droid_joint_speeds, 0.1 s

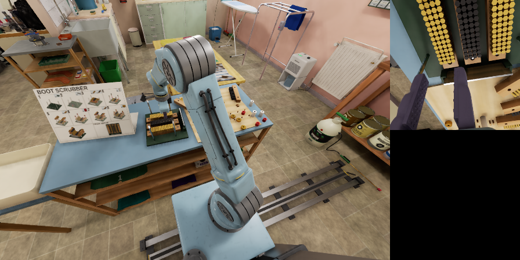R joints -19 33 -6 96 -9 59 87, 571 144 155, 1 4 -100, 100 -7 0, 34. Torso joints 485. Base. Head -19 52. Camera 11 161 666, 59 -20 -78, -32 -95 0

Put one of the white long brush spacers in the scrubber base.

[0.65, 0.00, 0.16, 0.16, 0.37, -0.20, -0.69, 0.53, 0.003, 0.000, 0.000, 0.00, 0.00, 0.00]
